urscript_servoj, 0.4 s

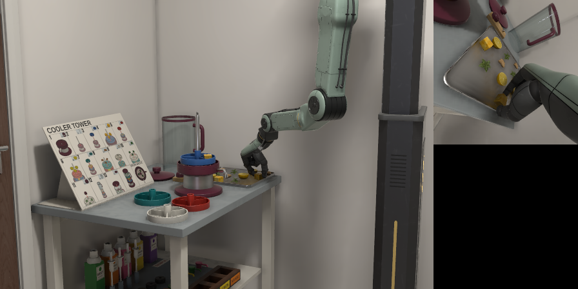R joints 44 0 80 -5 -37 -30, 436 -370 29, -14 -38 -91, 94 -34 0, 17, tips 20 29 149, 21 77 150, 8 53 89, -13 48 79. Torso joints 832. Camera -238 1842 548, 35 -92 -17, -93 -36 -1
servoj([0.7677, 0.0079, 1.3943, -0.0827, -0.6541, -0.5163])
rq_move(218)
set_thumb([0.020, 0.029, 0.149])
set_index([0.021, 0.077, 0.150])
set_middle([0.008, 0.053, 0.089])
set_ring([-0.013, 0.048, 0.079])
set_torso([0.832])

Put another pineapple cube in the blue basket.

servoj([0.7677, 0.0082, 1.3933, -0.0827, -0.6533, -0.5164])
rq_move(223)
set_thumb([0.020, 0.028, 0.149])
set_index([0.022, 0.070, 0.150])
